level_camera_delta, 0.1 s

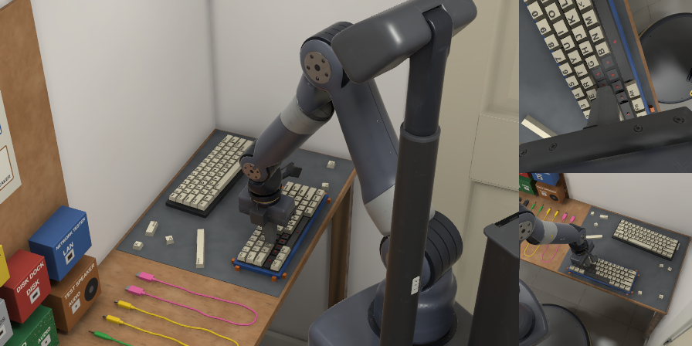R 5 1209 1407, 7 99 12, 87 0 -49, 0. Base. Camera 1252, -1 59 80, 100 2 0

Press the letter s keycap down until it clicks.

R500501500500502500501 B500500500
